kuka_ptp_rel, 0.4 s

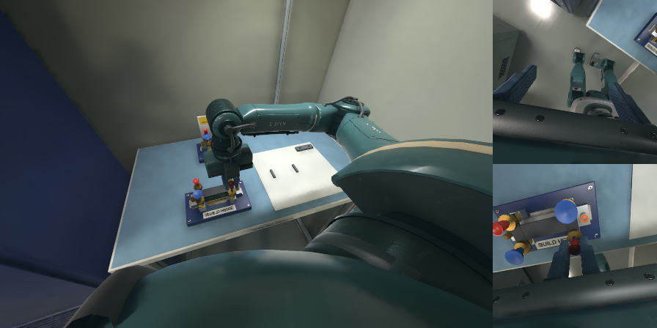R joints 73 49 -73 126 -97 100 -89, 358 -173 102, 0 -1 -100, -29 -96 1, 17. L joints 148 55 -109 121 -48 99 -116, 300 217 337, 0 0 -100, 0 -100 0, 110. Torso joints 452. Base. Head -34 46. Camera 96 -46 478, 58 -40 -71, -57 -82 0

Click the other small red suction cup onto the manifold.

R: PTP_REL {A1 -0.92, A2 0.09, A3 -0.64, A4 -0.15, A5 -1.28, A6 -0.82, A7 -0.30}
R: GRIP(0.0)
